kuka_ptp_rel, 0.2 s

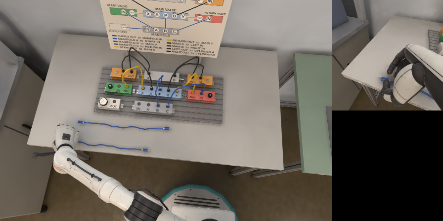R joints -68 51 66 -52 34 100, 429 790 18, -8 50 -86, 100 5 -6, 7, tips 24 46 154, 25 88 157, 9 61 106, -14 57 94, -30 55 85. Torso joints 469. Base. Camera 232 213 1230, 32 4 -95, 10 -99 0

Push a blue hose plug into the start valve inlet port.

PTP_REL {A1 -0.13, A2 1.20, A3 -0.46, A4 -1.12, A5 -0.58, A6 1.57}
GRIP(7.5)
